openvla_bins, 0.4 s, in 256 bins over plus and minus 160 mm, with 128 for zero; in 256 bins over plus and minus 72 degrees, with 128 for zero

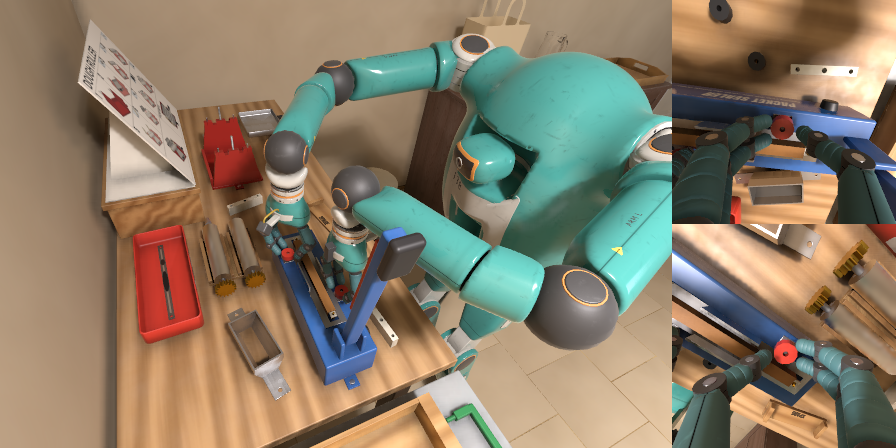R -99 54 753, -7 74 67, -89 -35 29, 26, tips 0 -22 145, 12 21 146, -12 21 147. L 11 123 688, -8 74 67, 48 61 -63, 26, tips 0 22 145, 12 -21 147, -12 -21 147. Base. Camera 654, 7 -74 -67

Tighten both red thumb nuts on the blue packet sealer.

128 131 130 128 128 128 6 128 137 124 128 122 125 128 121 125 128 131 130 128 128 128 10 128 123 126 128 132 126 128 132 127 128 128 128
